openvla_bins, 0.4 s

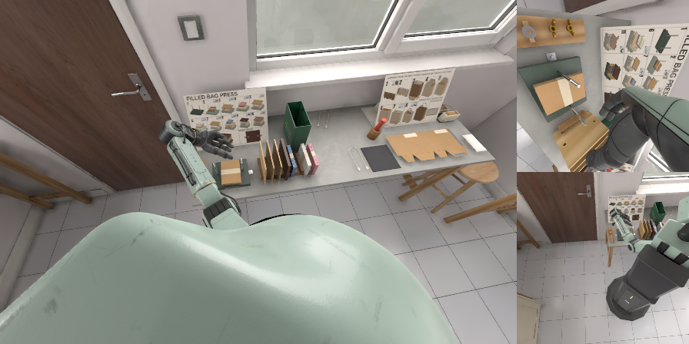R -132 -91 859, 85 39 36, -13 -50 86, 75, tips 20 8 149, 30 102 150, 8 103 149, -14 48 80. Base. Head 34 60. Camera 1622, 0 -50 -86

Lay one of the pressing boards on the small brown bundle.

158 122 128 59 75 124 97 128 137 128 128 117 128 128 117 128 128 128 128 128 128 128 128 128
